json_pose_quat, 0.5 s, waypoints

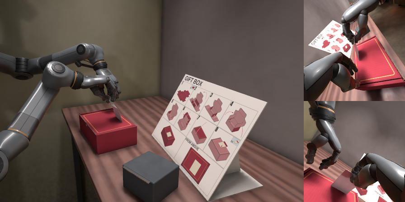R 605 -30 180, 53 3 -85, 85 -5 52, 0, tips 17 41 122, 24 52 125, 6 54 123, -13 48 120. L 631 93 139, -2 4 -100, -38 92 4, 20, tips 17 -28 123, 25 -65 124, 6 -65 124, -14 -66 121. Base. Camera 336 -851 429, 47 83 -29, 87 -49 2
{"right": {"position": [0.605, -0.030, 0.180], "rotation": [0.178, 0.696, 0.664, 0.207], "gripper": 0.000, "thumb": [0.017, 0.041, 0.122], "index": [0.024, 0.052, 0.125], "middle": [0.006, 0.054, 0.123], "ring": [-0.013, 0.048, 0.120]}, "left": {"position": [0.631, 0.093, 0.139], "rotation": [0.005, 0.195, -0.981, -0.020], "gripper": 0.020, "thumb": [0.017, -0.028, 0.123], "index": [0.025, -0.065, 0.124], "middle": [0.006, -0.065, 0.124], "ring": [-0.014, -0.066, 0.121]}, "base": [0.000, 0.000, 0.000]}

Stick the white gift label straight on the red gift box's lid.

{"right": {"position": [0.574, -0.032, 0.147], "rotation": [0.241, 0.672, 0.642, 0.279], "thumb": [0.020, 0.051, 0.118], "index": [0.023, 0.043, 0.121], "middle": [0.006, 0.050, 0.122], "ring": [-0.013, 0.049, 0.120]}, "left": {"position": [0.632, 0.075, 0.133], "rotation": [0.001, 0.194, -0.981, -0.019], "gripper": 0.021, "middle": [0.006, -0.065, 0.125]}}
